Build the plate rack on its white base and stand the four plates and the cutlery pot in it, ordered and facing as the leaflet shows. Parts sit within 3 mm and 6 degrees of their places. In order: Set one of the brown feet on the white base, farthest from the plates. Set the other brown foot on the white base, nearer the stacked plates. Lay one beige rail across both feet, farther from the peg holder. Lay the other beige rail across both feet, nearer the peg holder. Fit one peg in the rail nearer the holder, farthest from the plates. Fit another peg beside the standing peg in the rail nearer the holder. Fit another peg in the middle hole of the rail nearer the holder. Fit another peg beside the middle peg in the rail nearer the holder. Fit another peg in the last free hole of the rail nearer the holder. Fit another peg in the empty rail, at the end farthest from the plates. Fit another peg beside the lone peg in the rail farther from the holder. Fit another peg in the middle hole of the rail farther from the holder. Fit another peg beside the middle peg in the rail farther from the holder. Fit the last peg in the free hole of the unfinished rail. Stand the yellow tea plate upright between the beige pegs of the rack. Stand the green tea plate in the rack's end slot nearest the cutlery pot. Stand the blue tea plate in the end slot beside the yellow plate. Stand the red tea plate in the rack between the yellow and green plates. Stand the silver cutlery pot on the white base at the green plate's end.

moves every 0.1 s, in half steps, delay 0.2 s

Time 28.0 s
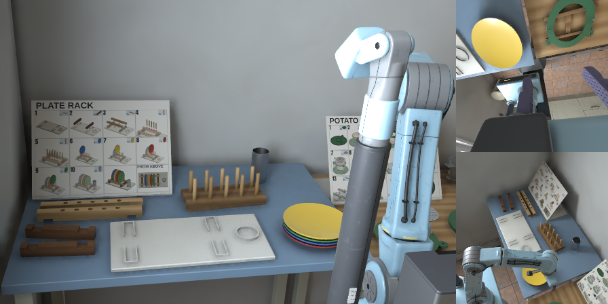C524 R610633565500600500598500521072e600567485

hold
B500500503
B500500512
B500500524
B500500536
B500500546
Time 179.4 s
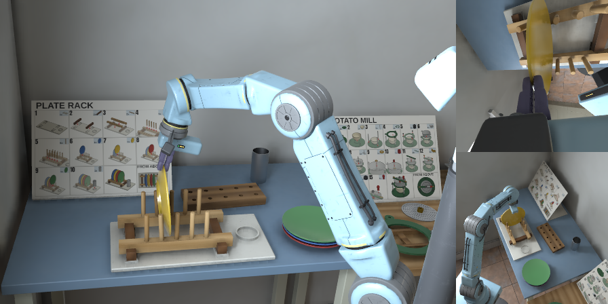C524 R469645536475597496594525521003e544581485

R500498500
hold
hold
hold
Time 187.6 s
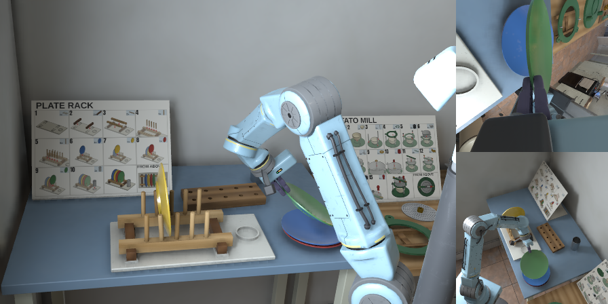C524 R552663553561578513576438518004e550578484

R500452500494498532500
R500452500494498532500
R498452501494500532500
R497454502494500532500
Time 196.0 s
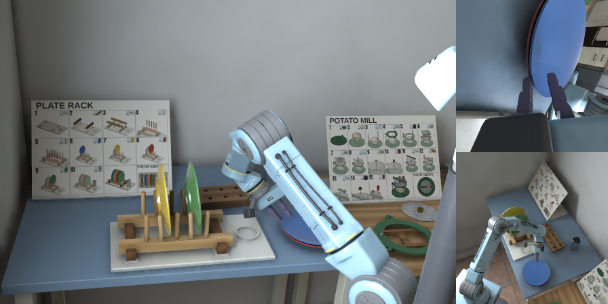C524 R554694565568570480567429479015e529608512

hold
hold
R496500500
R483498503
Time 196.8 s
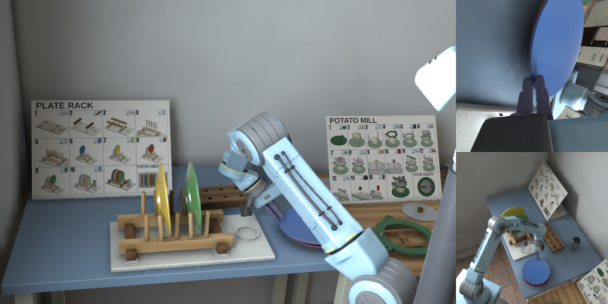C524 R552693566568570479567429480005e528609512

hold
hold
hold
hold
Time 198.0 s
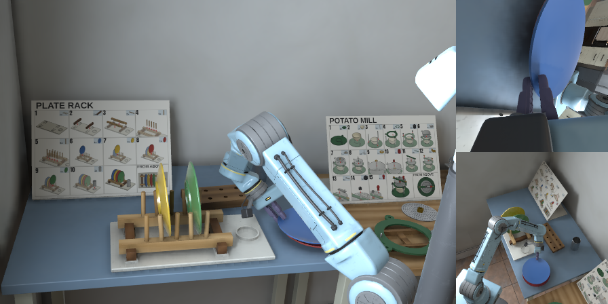C524 R553694566568570479567429480009e528609512

R497484502
R497462502
R498442501501500506500
R500430500501500506500
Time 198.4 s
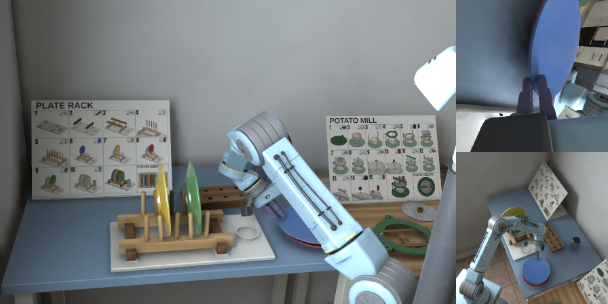C524 R553690566569570479567428480007e529607511

R501424502503500508500
R503422501503500508500
R503434501501500506500
R503450501502500503500
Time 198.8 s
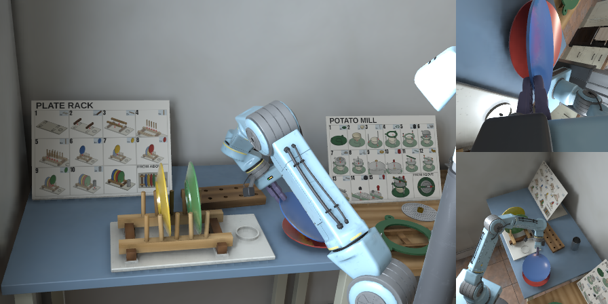C524 R553673566565574480570432479004e534598506

R501474502
hold
hold
hold
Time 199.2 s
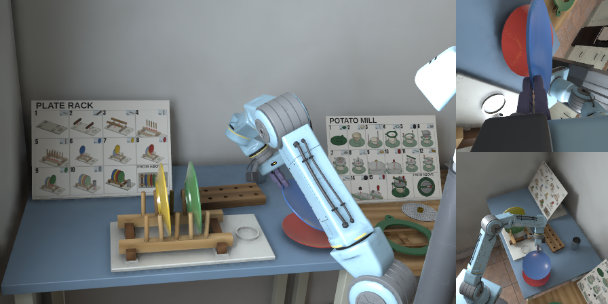C524 R553668566564575481571433478003e537595504

R500486500501500506500
R500472500505500516500
R502460499508500524500
R500454500509500530500
R500448500511500533500
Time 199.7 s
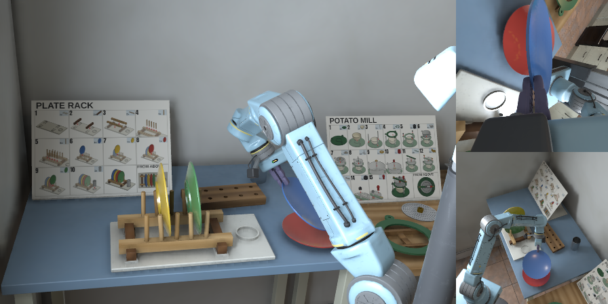C524 R553663566555582483579443476003e543589501

R502446499511500533500
R498448501511500533500
R497450502511500533500
R497446502510500531500
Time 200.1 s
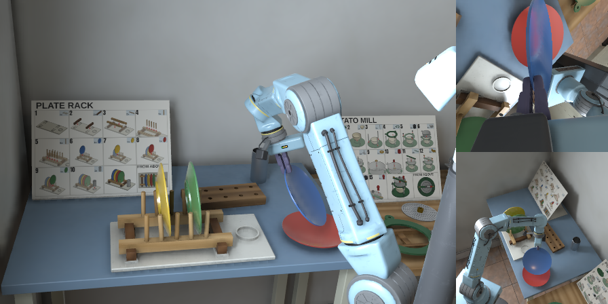C524 R552653566533594490590465473003e556579495

R492440498508498528500
R470436478505494520500
R443436460502490511500
R429436450501486509500
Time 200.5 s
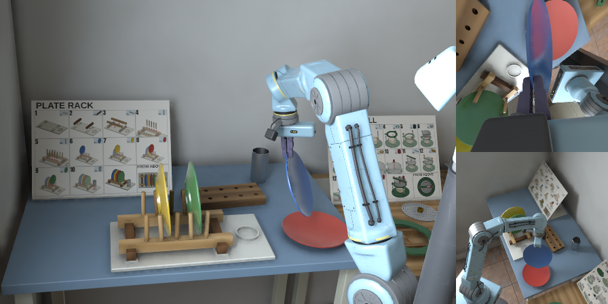C524 R549639565509600497596490473003e565573488

R426438449501486509500
R427440446501486509500
R425442448501486509500
R426442449501486509500
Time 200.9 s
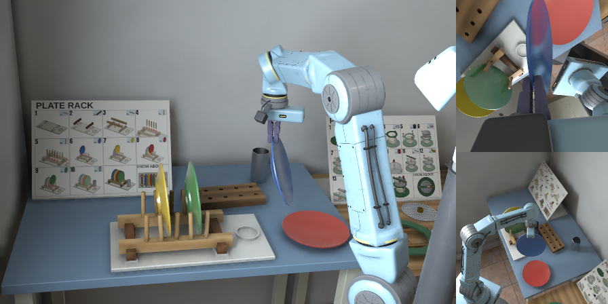C524 R535627555504600498598496482003e567571481

R425442448499486510500
R425444448499486510500
R425442448502486511500
R424440446502486511500
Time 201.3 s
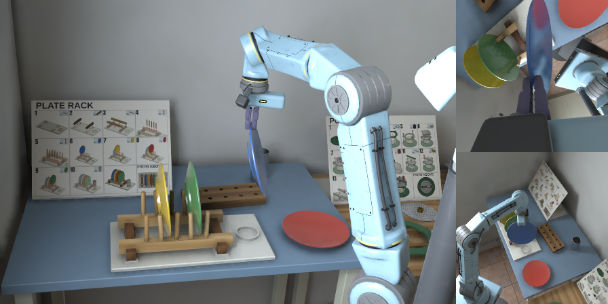C524 R519615543496600498600503492003e567570477

R428442448501486509500
R425440448501484509500
R424440446502484511500
R427442446500486512500
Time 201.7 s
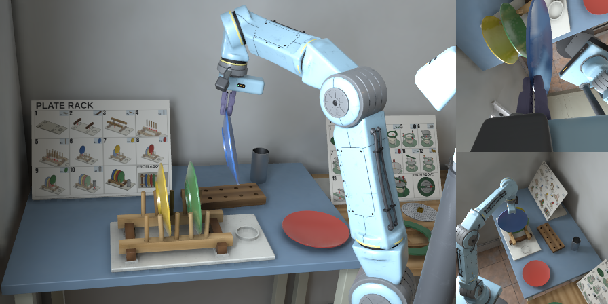C524 R500600530489599498599511505003e562571475

R424444446500486512500
R420456451501486509500
R413472455501486509500
R416514474501488509500
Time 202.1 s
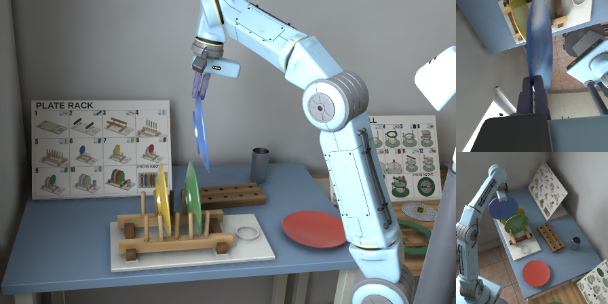C524 R486589519482598497597519514003e552575477

R427556496501492506500
R441582511
R453592520
R463592523
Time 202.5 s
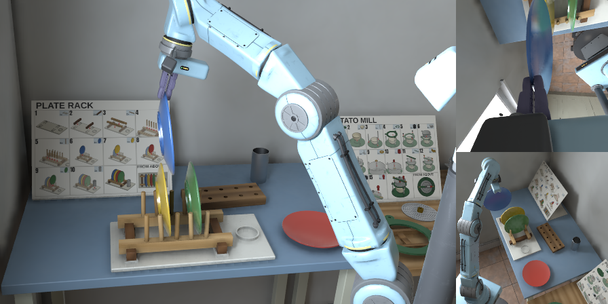C524 R468595515477597497595523522003e543580478

R464588522e478512499
R471572518e478512499
R481552514e485512502
R494526509
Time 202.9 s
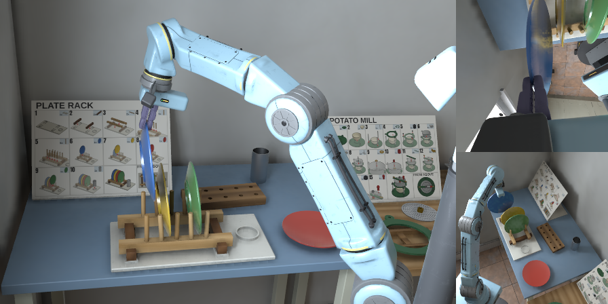C524 R458616519477597496595523522003e538582478

hold
hold
hold
R508506516498500501500
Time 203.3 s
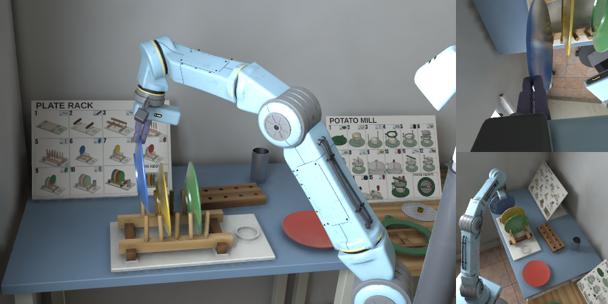C524 R457620520477597496595523522003e537583479

R514514531
R515530540498500501500
R508546535
R502556534
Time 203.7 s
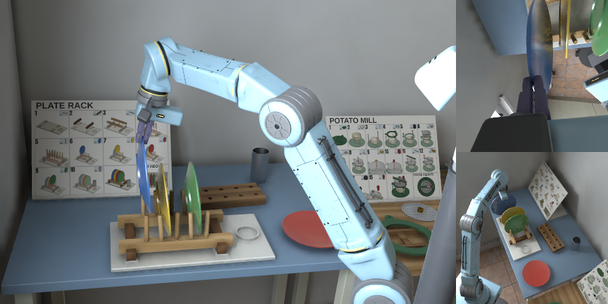C524 R459624526476597495595524521003e538583481

R503558531
R503556524
R502548518
R502540511
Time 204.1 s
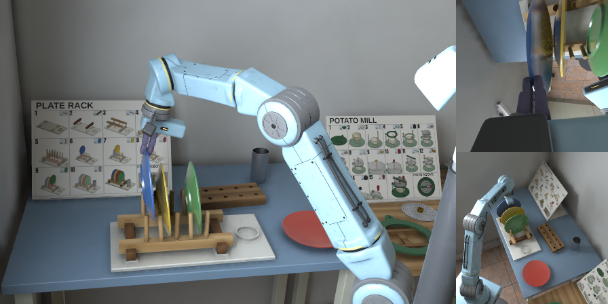C524 R460635532476597495595524521003e537585484

R501530506
R501522502
R500516500
hold
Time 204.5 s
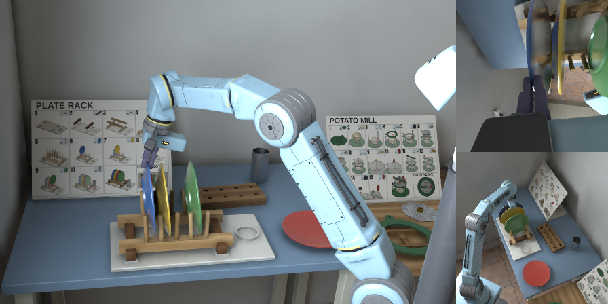C524 R460644534476597495595524521003e536586485

hold
R500500500
hold
R500500500500500500514
